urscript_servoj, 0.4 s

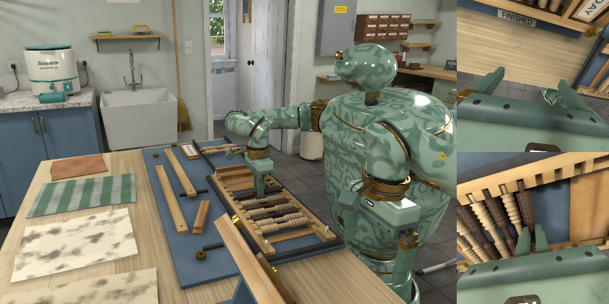R joints 96 30 -75 119 -134 129 42, 416 -93 925, -4 0 -100, 0 -100 0, 11. L joints 126 76 -87 115 163 -143 98, 415 378 1040, 0 0 -100, 0 -100 0, 110. Torso joints 222. Base. Camera 803 748 1420, -30 -88 -37, -94 33 -1
servoj([1.6778, 0.5218, -1.3161, 2.0737, -2.3424, 2.2531, 0.7375]) # right
rq_move(229) # right
servoj([2.1988, 1.3274, -1.5130, 2.0088, 2.8370, -2.4879, 1.7105]) # left
rq_move(0) # left
set_torso([0.222])
set_base([0.000, 0.000, 0.0000])

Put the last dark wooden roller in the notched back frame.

servoj([1.6624, 0.5261, -1.3231, 2.0882, -2.3767, 2.2403, 0.7474]) # right
rq_move(254) # right
servoj([2.1984, 1.3277, -1.5127, 2.0095, 2.8366, -2.4871, 1.7102]) # left
set_base([0.000, 0.000, -0.0001])
